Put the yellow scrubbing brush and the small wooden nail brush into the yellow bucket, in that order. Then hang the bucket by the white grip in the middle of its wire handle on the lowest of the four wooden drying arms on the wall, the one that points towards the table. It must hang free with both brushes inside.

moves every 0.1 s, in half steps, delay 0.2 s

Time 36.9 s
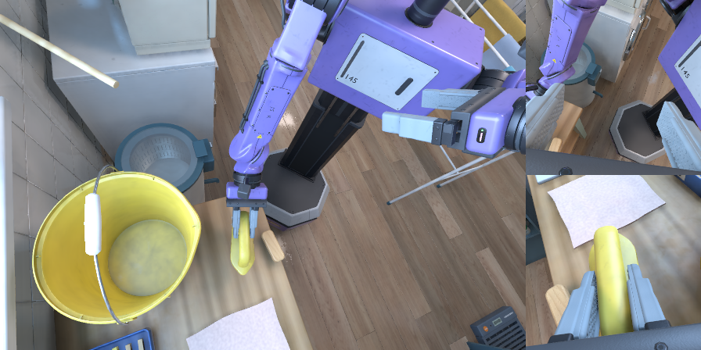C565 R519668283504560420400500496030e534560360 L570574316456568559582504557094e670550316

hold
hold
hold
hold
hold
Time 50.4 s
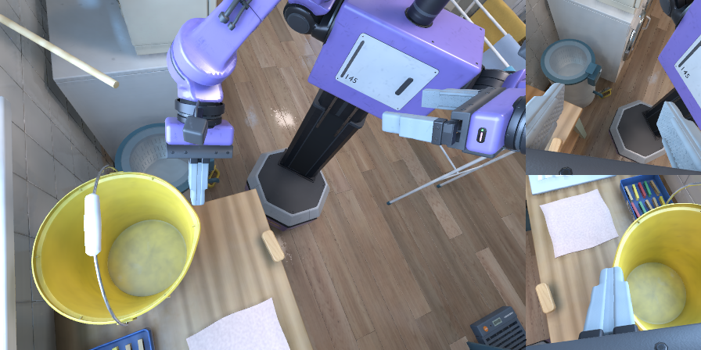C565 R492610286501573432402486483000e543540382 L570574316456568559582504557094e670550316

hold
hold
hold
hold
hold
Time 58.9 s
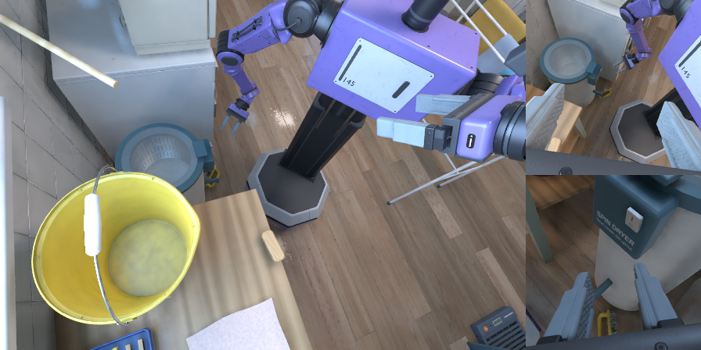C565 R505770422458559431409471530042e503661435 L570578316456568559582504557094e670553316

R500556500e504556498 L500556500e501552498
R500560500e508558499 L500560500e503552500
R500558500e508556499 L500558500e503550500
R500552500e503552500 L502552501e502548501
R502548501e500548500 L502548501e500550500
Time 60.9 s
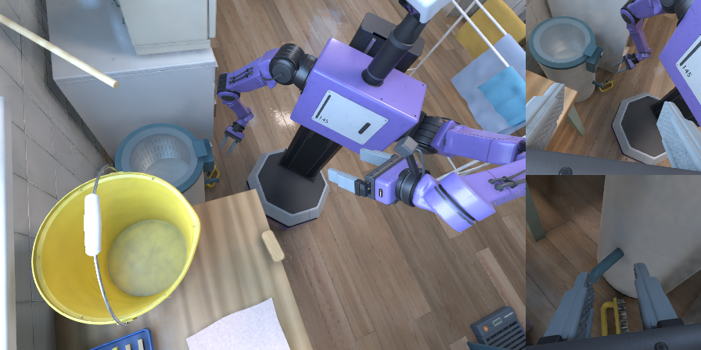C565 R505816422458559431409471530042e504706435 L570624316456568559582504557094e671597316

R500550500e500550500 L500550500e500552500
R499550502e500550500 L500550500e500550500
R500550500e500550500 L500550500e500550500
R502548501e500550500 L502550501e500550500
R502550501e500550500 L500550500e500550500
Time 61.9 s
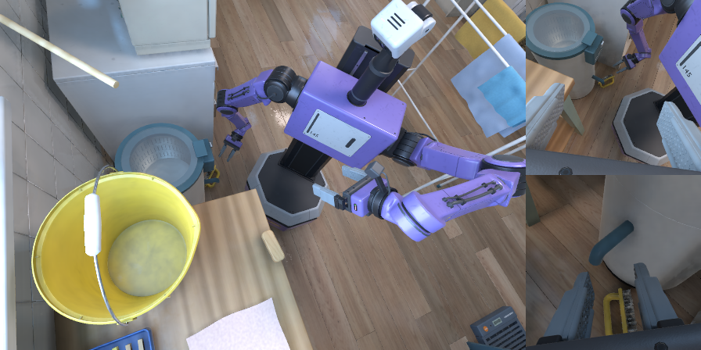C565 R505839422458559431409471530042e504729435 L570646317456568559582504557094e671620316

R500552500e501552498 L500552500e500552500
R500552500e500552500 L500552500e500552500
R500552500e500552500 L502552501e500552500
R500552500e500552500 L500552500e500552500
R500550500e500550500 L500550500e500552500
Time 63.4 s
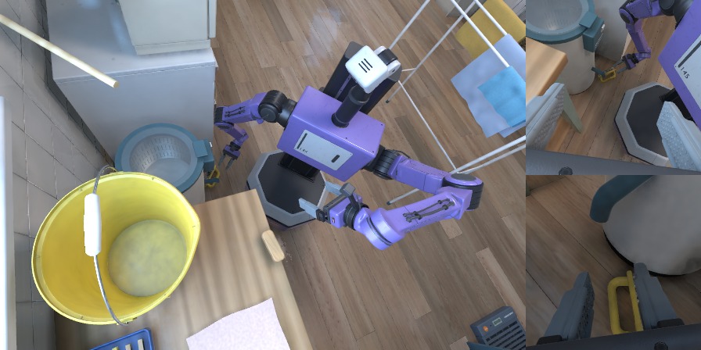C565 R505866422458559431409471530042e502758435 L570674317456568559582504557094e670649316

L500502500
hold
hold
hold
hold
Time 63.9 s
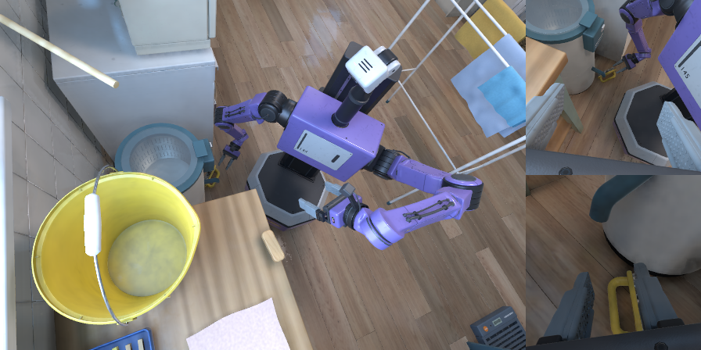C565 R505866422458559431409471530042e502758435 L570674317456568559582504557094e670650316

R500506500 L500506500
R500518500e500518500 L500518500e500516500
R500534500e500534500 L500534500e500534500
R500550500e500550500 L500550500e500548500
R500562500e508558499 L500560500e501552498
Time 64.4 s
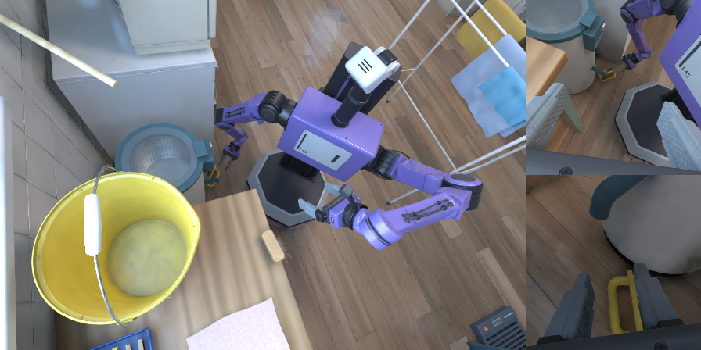C565 R505868422458559431409471530042e503759435 L570676317456568559582504557094e670650316

R500560500e508558499 L500560500e501552498
R500554500e503552500 L501554498e501550498
R500550500e500550500 L501552498e500550500
R500550500e500550500 L500550500e500550500
R500550500e500550500 L500550500e500550500
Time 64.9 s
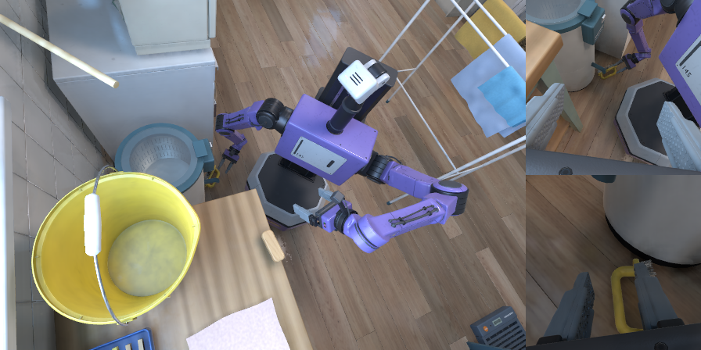C565 R505880422458559431409471530042e504771435 L570688316456568559582504557094e671661316

R500548500e500550500 L500548500e500550500
R500548500e498548499 L500548500e500550500
R500548500e500550500 L500548500e500550500
R500546500e497548500 L500546500e499548502
R500538500e490542502 L500538500e497548503
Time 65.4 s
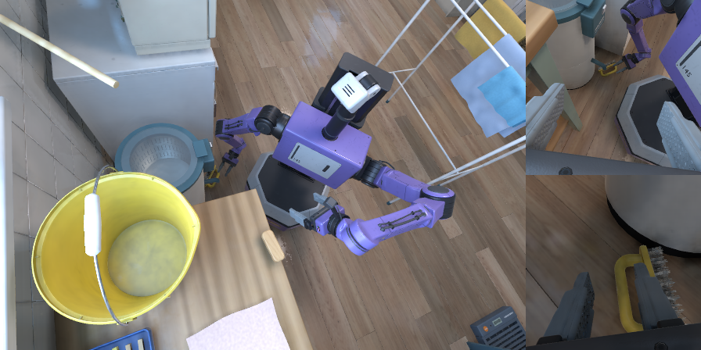C565 R505891422458559431409471530042e504782435 L570699316456568559582504557094e671673316

R500524500e489528501 L500524500e497536503
hold
hold
hold
R500502500
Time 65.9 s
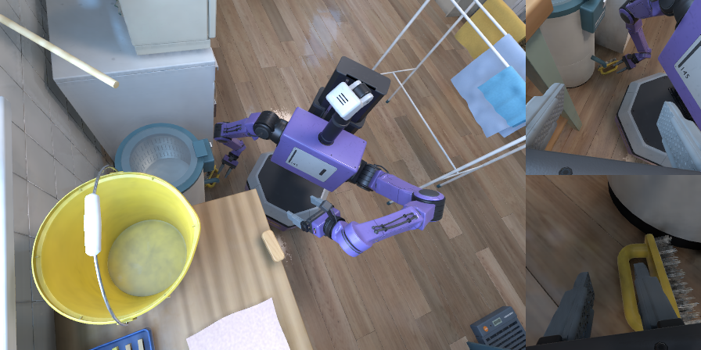C565 R505898422458559431409471530042e502789435 L570705316456568559582504557094e670681316

hold
hold
hold
hold
hold
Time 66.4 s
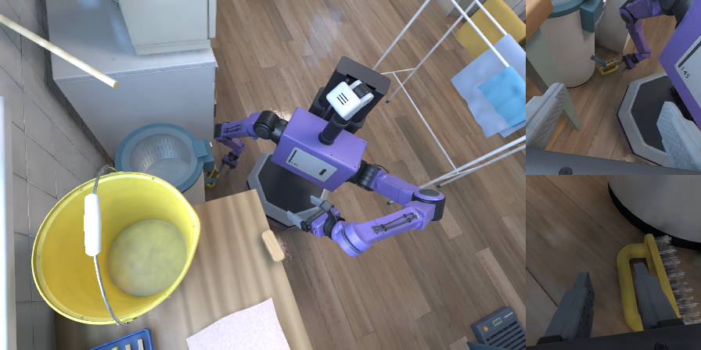C565 R505898422458559431409471530042e502790435 L570705316456568559582504557094e670681316

hold
hold
hold
hold
hold
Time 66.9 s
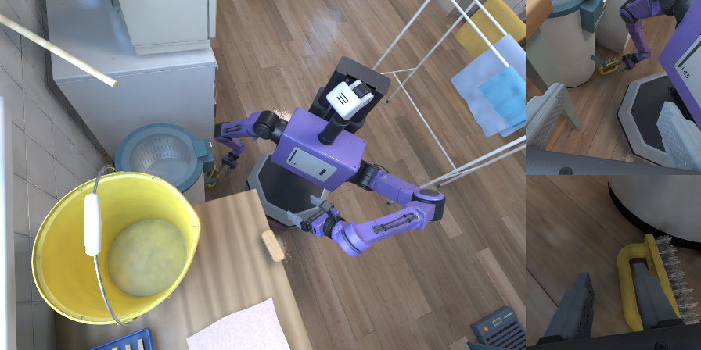C565 R505898422458559431409471530042e503790435 L570706316456568559582504557094e670681316

hold
hold
hold
hold
hold
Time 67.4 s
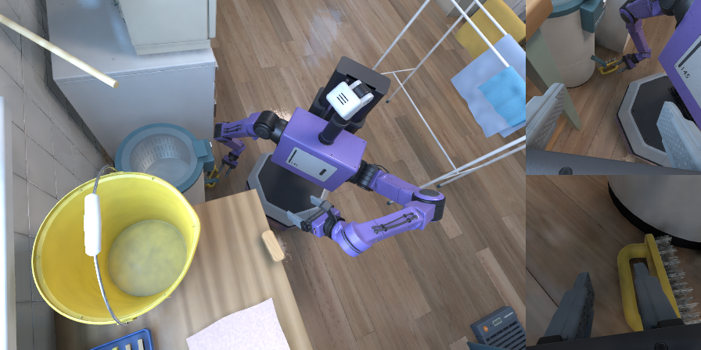C565 R505898422458559431409471530042e503790435 L570706316456568559582504557094e670681316

hold
hold
hold
hold
hold
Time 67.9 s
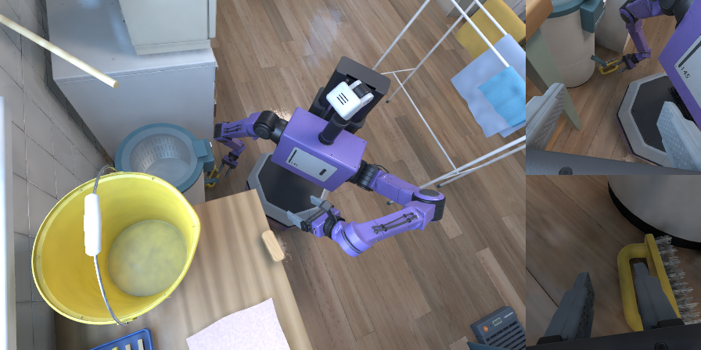C565 R505898422458559431409471530042e503790435 L570706316456568559582504557094e670681316

hold
hold
hold
hold
hold
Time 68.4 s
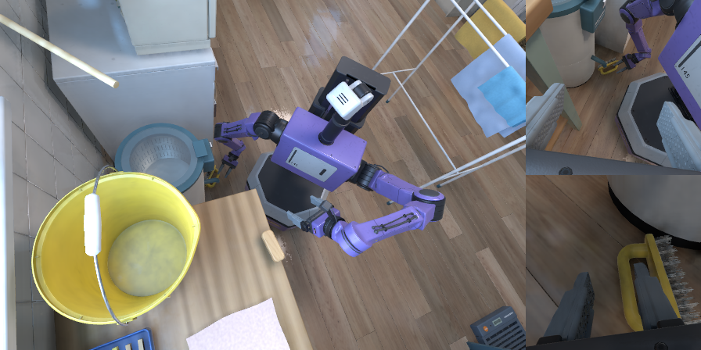C565 R505898422458559431409471530042e503790435 L570706316456568559582504557094e670681316

hold
hold
hold
hold
hold
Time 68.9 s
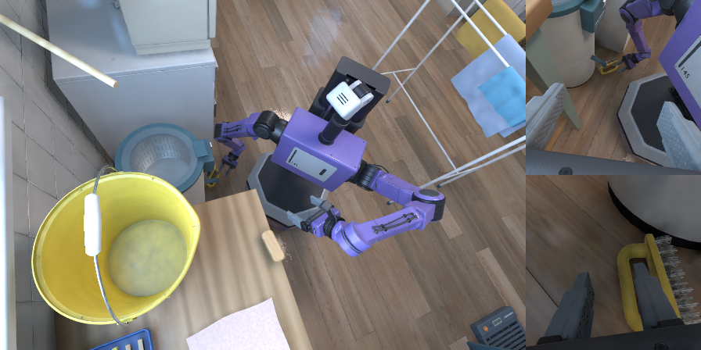C565 R505898422458559431409471530042e503790435 L570706316456568559582504557094e670681316

hold
hold
hold
hold
hold
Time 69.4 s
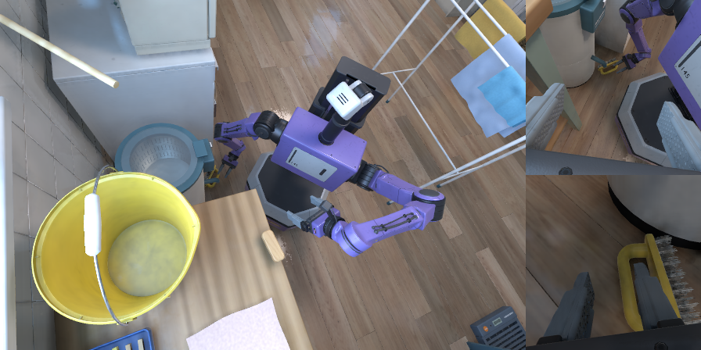C565 R505898422458559431409471530042e503790435 L570706316456568559582504557094e670681316

hold
hold
hold
hold
hold
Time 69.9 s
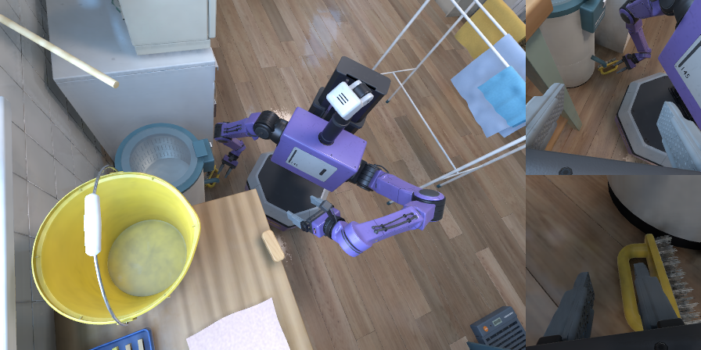C565 R505898422458559431409471530042e503790435 L570706316456568559582504557094e670681316

hold
hold
hold
hold
hold
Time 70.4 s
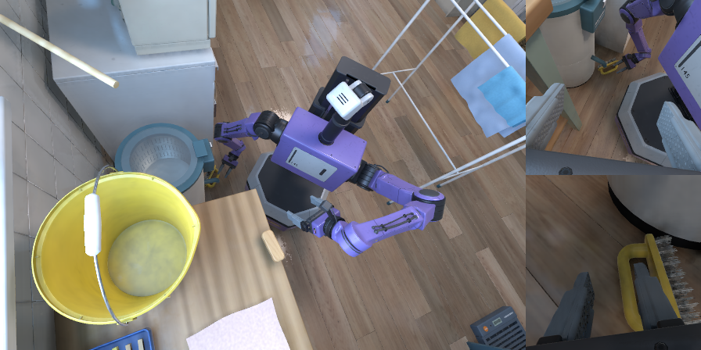C565 R505898422458559431409471530042e503790435 L570706316456568559582504557094e670681316

hold
hold
hold
hold
hold
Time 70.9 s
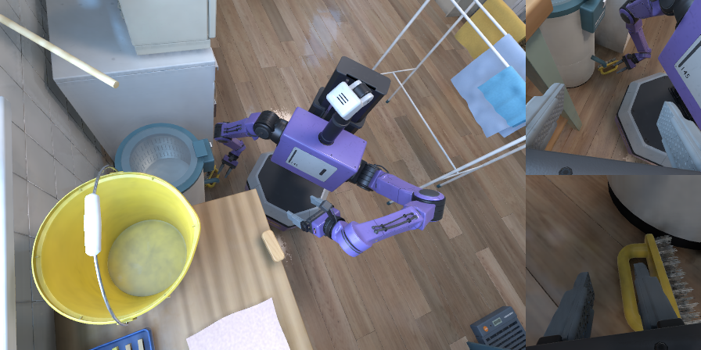C565 R505898422458559431409471530042e503790435 L570706316456568559582504557094e670681316

hold
hold
hold
hold
hold
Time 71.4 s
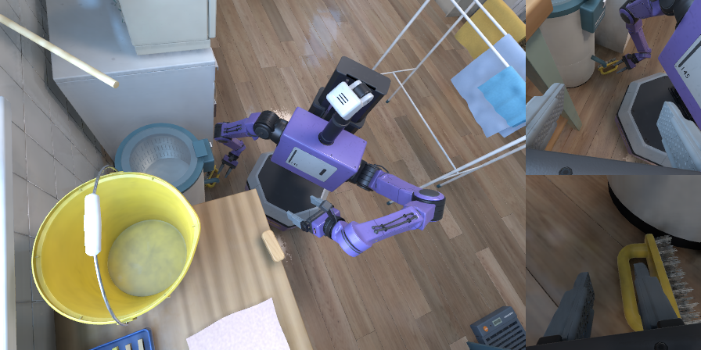C565 R505898422458559431409471530042e503790435 L570706316456568559582504557094e670681316

hold
hold
hold
hold
hold
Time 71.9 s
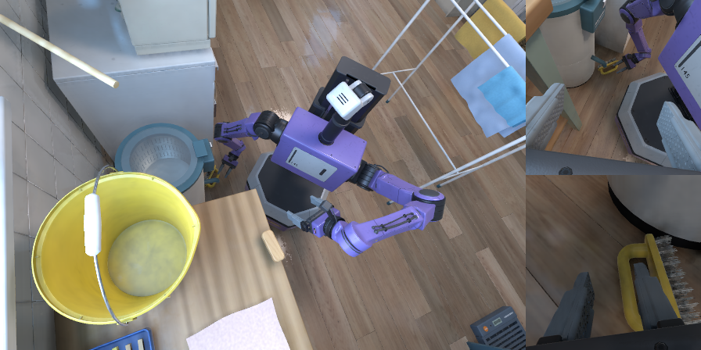C565 R505898422458559431409471530042e503790435 L570706316456568559582504557094e670681316

hold
hold
hold
hold
hold
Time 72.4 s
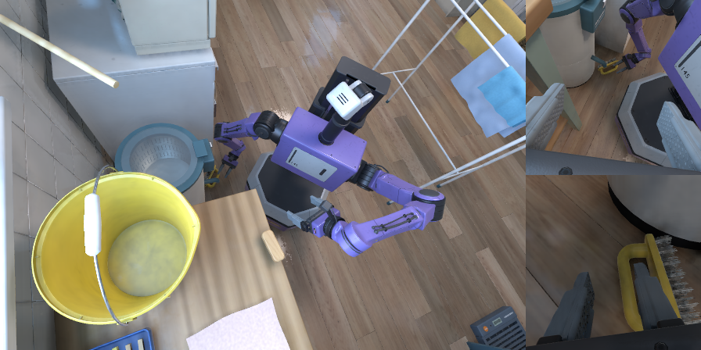C565 R505898422458559431409471530042e503790435 L570706316456568559582504557094e670681316

hold
hold
hold
hold
R493506496500502500489
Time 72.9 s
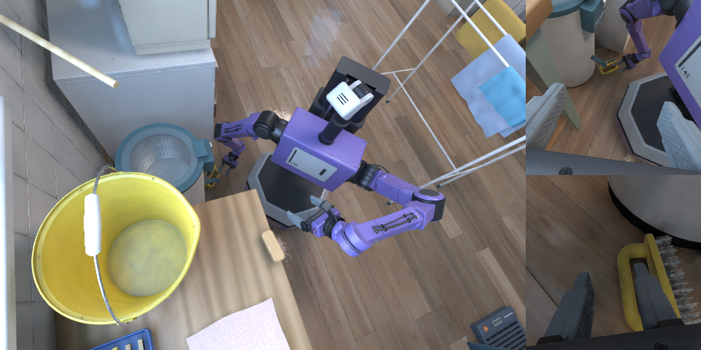C565 R505898422458559431409471530042e503790435 L570706316456568559582504557094e670681316

R486512491
R479520488500502497500e507506504
R475524487500502497500
R473528488500502497500
R475530487500502497500
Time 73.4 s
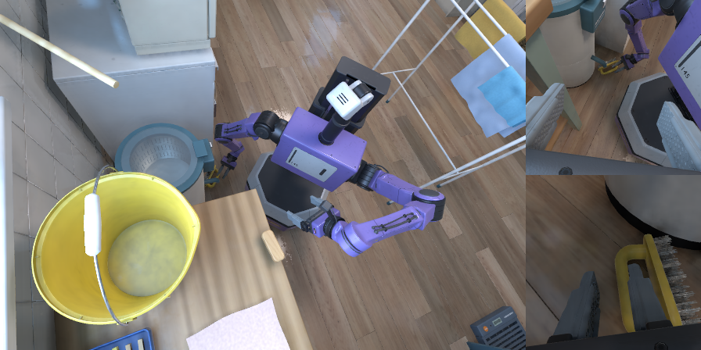C565 R503900421458559431409472531031e503790435 L570706316456568559582504557094e670681316

R479530488499502494500
R483530489498502493500
R485530493498500493500
R488528495498500493500
R491526495496500492500
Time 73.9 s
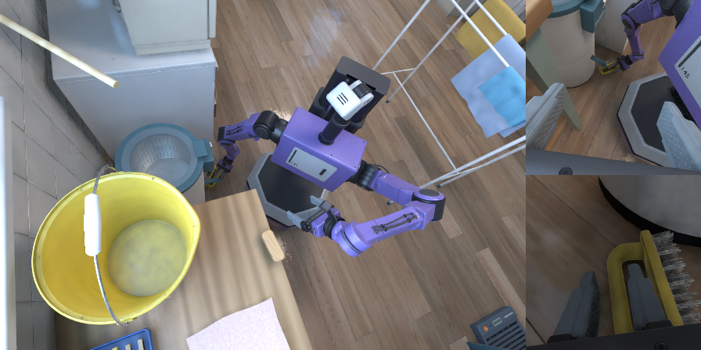C565 R498907418459560431409475533031e507794434 L570706316456568559582504557094e670681316

R494522498498502490500
R494518501498500490500
R497516500499500492500
R497510500
hold
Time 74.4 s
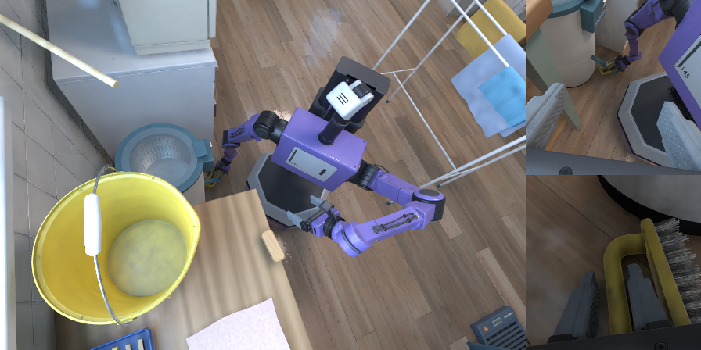C565 R496912418463561429407482533031e514798433 L570706316456568559582504557094e670681316

hold
hold
R498500499500500500469
hold
hold
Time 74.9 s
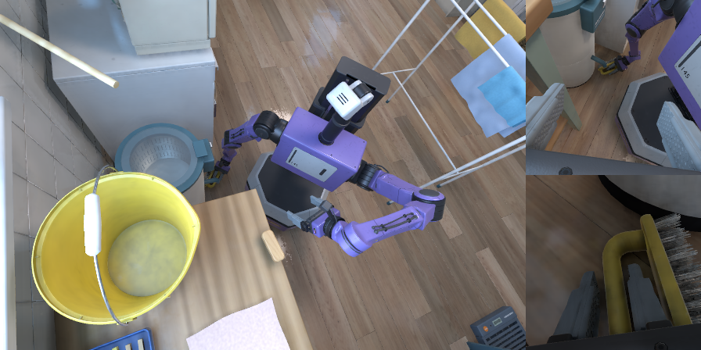C565 R496913417464561430407484533031e515799433 L570706316456568559582504557094e670681316

hold
hold
hold
hold
hold
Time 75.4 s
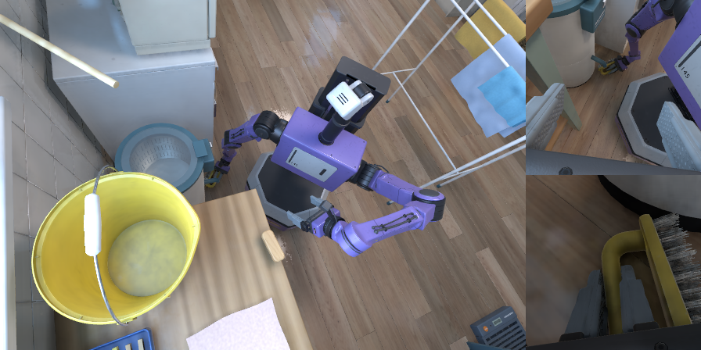C565 R496913417464561429407484533018e515799433 L570706316456568559582504557094e670681316

hold
hold
hold
hold
hold
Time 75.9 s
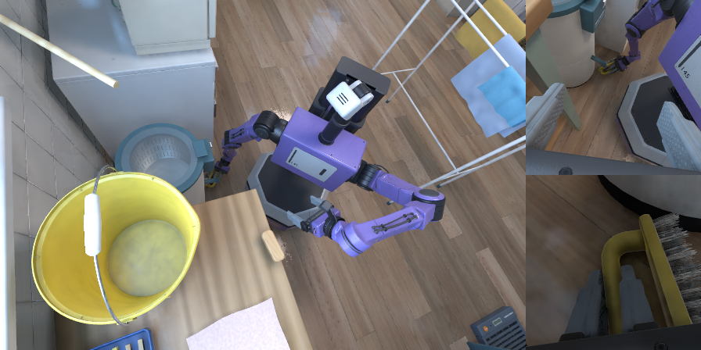C565 R496913417464561429407484533018e515799433 L570706316456568559582504557094e670681316

hold
hold
hold
hold
hold
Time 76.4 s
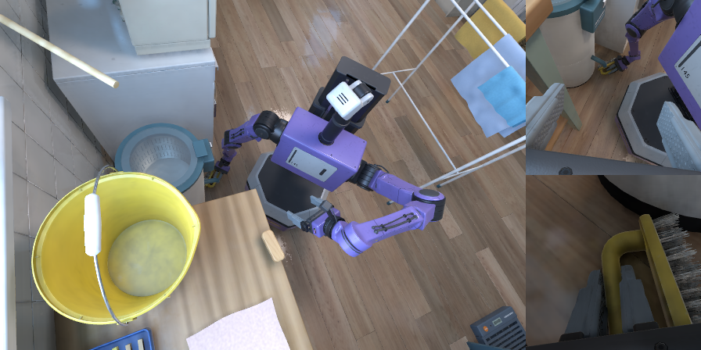C565 R496913417464561429407484533018e515799433 L570706316456568559582504557094e670681316

hold
hold
hold
hold
hold
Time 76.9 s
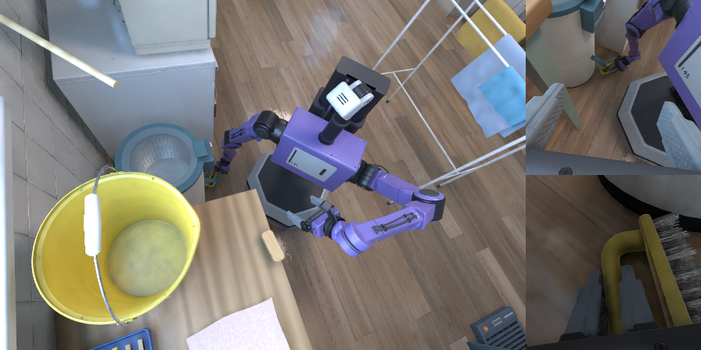C565 R496913417464561429407484533018e515799433 L570706316456568559582504557094e670681316

hold
hold
hold
hold
hold
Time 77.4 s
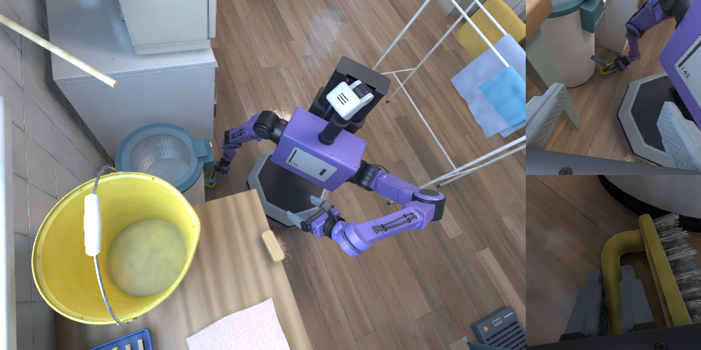C565 R496913417464561429407484533018e515799433 L570706316456568559582504557094e670681316

hold
hold
hold
hold
hold
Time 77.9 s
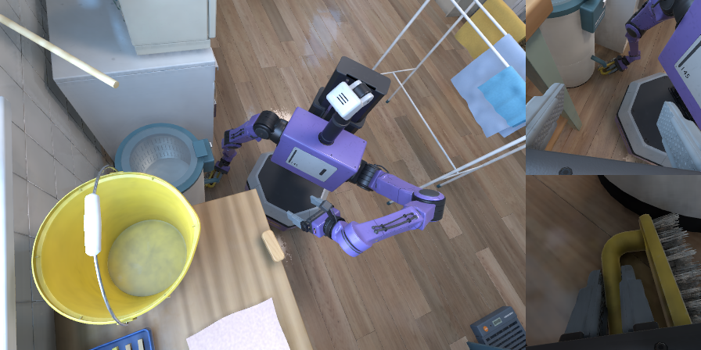C565 R496913417464561429407484533018e515799433 L570706316456568559582504557094e670681316

hold
hold
hold
hold
hold
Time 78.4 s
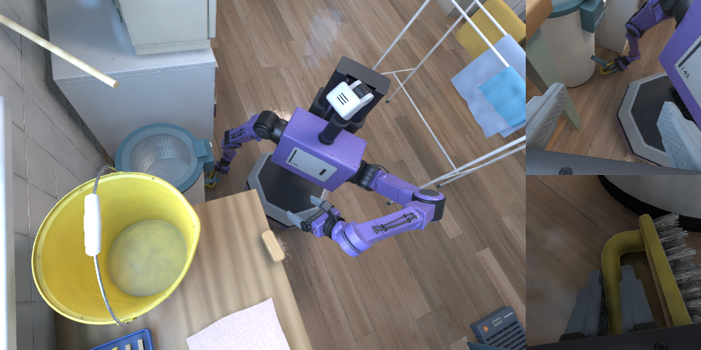C565 R496913417464561429407484533018e515799433 L570706316456568559582504557094e670681316

hold
hold
hold
hold
R503486503
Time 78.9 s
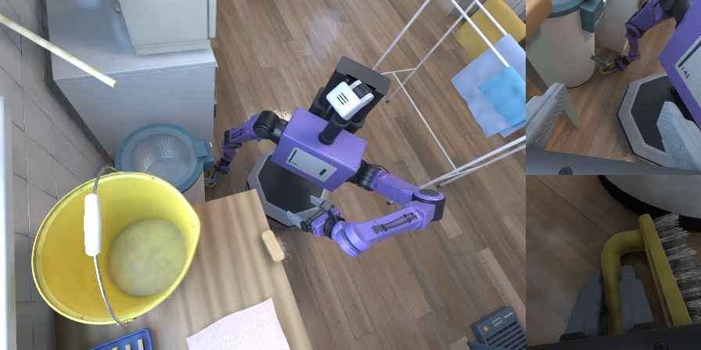C565 R496913417464561429407484533018e515799433 L570706316456568559582504557094e670681316

R507472504
R518456507
R531448510
R549448519
R565454528
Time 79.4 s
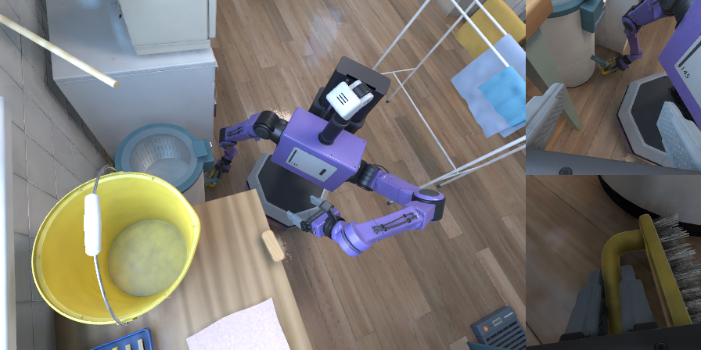C565 R498908418464562430407484534018e509795433 L570706316456568559582504557094e670681316

R573464531
R571468530
R556476523
R542482519
R522490511
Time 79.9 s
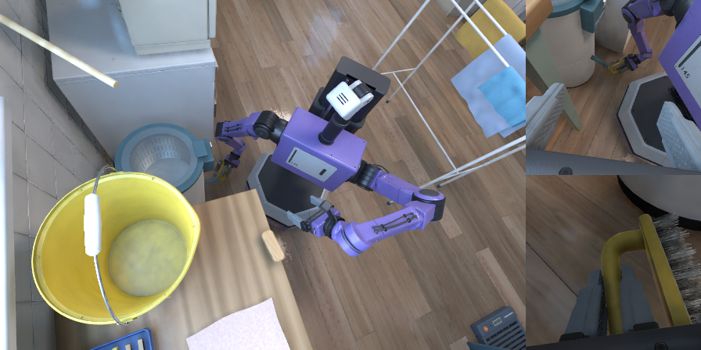C565 R512899424464561430407484533018e504790437 L570706316456568559582504557094e670681316

hold
hold
hold
hold
hold
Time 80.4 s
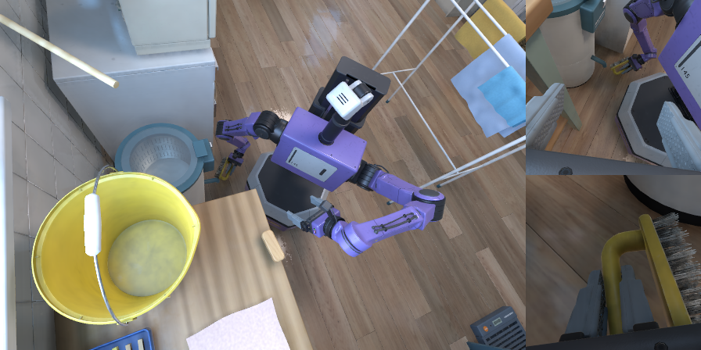C565 R516897426464561430407484533018e505790439 L570706316456568559582504557094e670681316

R500496500 L500498500
R500490500e501492498 L500492500e500490500
R500482500e503484497 L500482500e500482500
R500474500e504476498 L502474501e500472500
R500468500e503468500 L502468501e500466500
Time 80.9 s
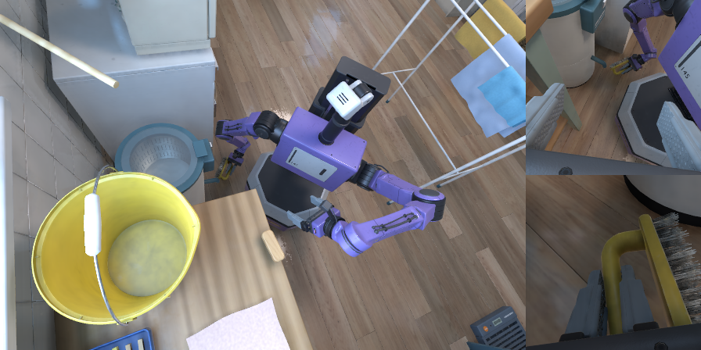C565 R516896426464561430407484533018e504789439 L570705316456568559582504557094e670681316

R500460500e502460501 L500460500e500460500
R500452500e500454500 L500452500e500454500
R500444500e497448500 L500446500e499450502
R500438500e493442502 L500438500e499448502
R499438502e493442502 L500438500e497446503
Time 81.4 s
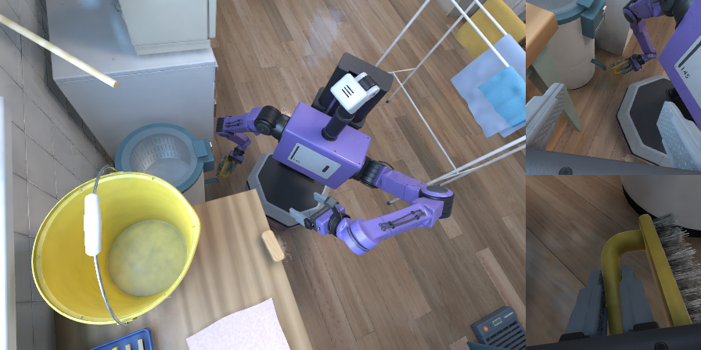C565 R516888426464561430407484533018e505782439 L570696317456568559582504557094e670673316

R499444502e499446502 L500444500e499448502
R500446500499500502500e500448500 L500448500e500448500
R500448500e502450501 L500450500e500450500
R500448500e499450502 L501448498e500450500
R500452500e500452500 L503452500e500452500
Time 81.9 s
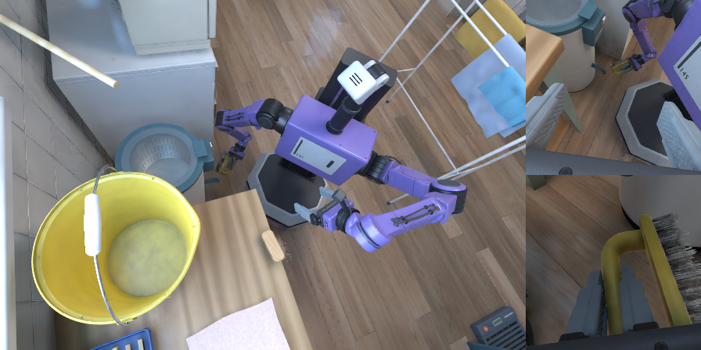C565 R516875426464561429407484533018e504769439 L570683317456568559582504557094e670661316

R500450500e498450499 L500450500e500452500
R500452500e500452500 L500452500e500452500
R500452500e500452500 L500452500e500452500
R500454500e500452500 L500454500e501452498
R502452501e501452498 L502454501e501452498
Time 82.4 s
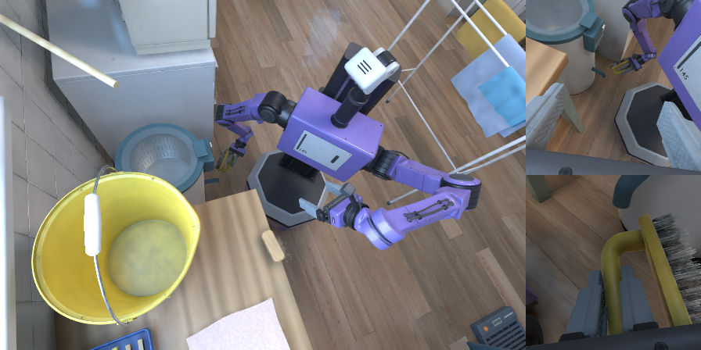C565 R516864426464561429407483534018e503758439 L570672316456568559582504557094e670650316

R500448500e500448500 L500450500e500450500
R500448500e500448500 L500450500e500448500
R500446500e497446500 L500446500e499448502
R502452501e500452500 L500452500e500450500
R500452500e500452500 L500452500e500452500
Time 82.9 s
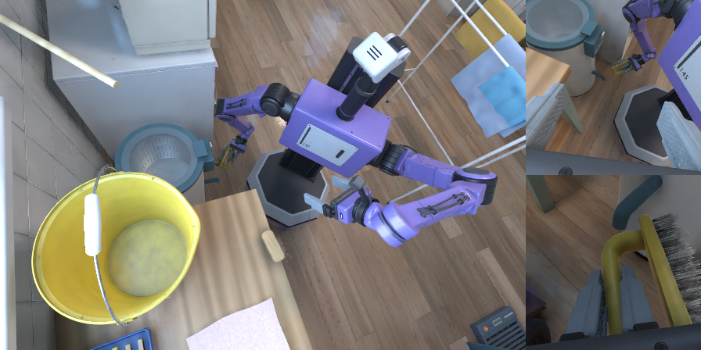C565 R516853426464561429407483534018e504747439 L570661316456568559582504557094e670639316

R500454500e502452501 L500454500e501452498
R500448500e497448500 L500450500e500450500
R500448500e497448500 L502450501e500450500
R500448500e498450499 L502450501e500450500
R500452500e501452498 L500452500e501450498
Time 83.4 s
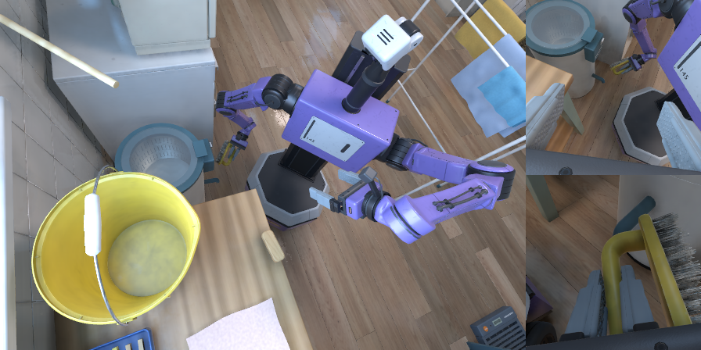C565 R516842426464561429407483534018e504736439 L570650316456568559582504557094e670628316

R500450500e500450500 L501448498e500450500
R500450500e500450500 L501450498e500450500
R500452500e500450500 L500452500e500450500
R500450500e500450500 L500452500e500450500
R500450500e500450500 L500450500e500450500
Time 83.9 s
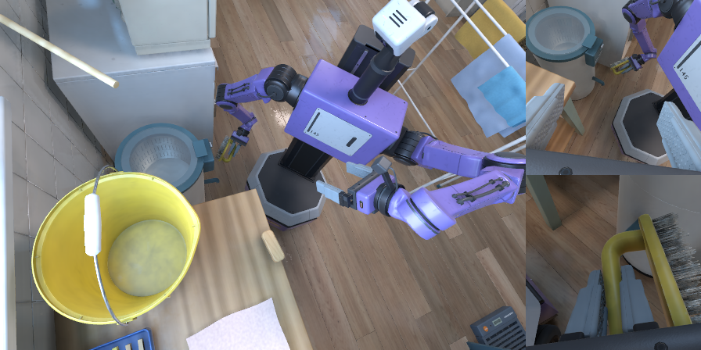C565 R516831426464561429407483534018e503725439 L570639316456568559582504557094e670617317

R502448501e499448502 L500448500e500450500
R500450500e500450500 L500450500e500450500
R500450500e500450500 L500452500e501450498
R500450500e500450500 L500452500e501450498
R500450500e500450500 L502450501e500450500
